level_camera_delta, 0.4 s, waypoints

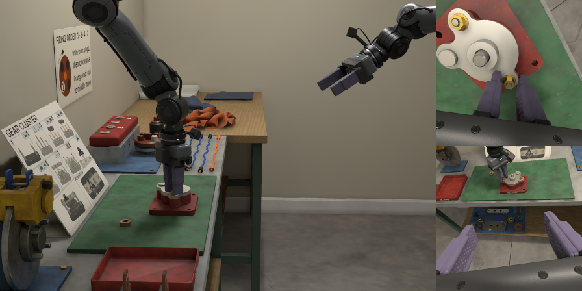R 299 237 1650, -82 55 -15, -17 2 98, 94. L -116 488 1544, 0 100 0, 65 0 -76, 24. Camera 566, 0 23 97, 100 0 0

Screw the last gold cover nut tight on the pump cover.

R500500500 L500481500508497500505
